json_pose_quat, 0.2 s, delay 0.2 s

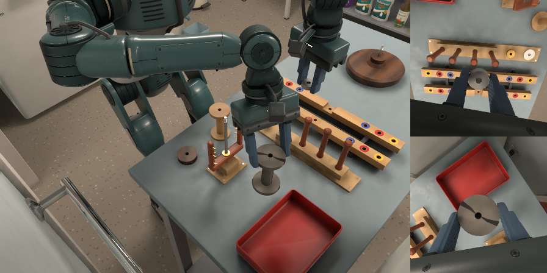R 599 -161 228, 31 -12 -94, -38 -92 -1, 56. L 542 38 249, 0 0 -100, -99 16 0, 29. Base. Camera 820 -498 736, -51 42 -75, 69 73 -6
{"right": {"position": [0.599, -0.161, 0.228], "rotation": [0.030, 0.966, -0.193, 0.167], "gripper": 0.056}, "left": {"position": [0.542, 0.038, 0.249], "rotation": [0.001, 0.649, -0.760, -0.001], "gripper": 0.029}, "base": [0.000, 0.000, 0.000]}

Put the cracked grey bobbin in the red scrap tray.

{"right": {"position": [0.673, -0.179, 0.173], "rotation": [0.019, 0.974, -0.143, 0.172], "gripper": 0.040}, "left": {"gripper": 0.015}}
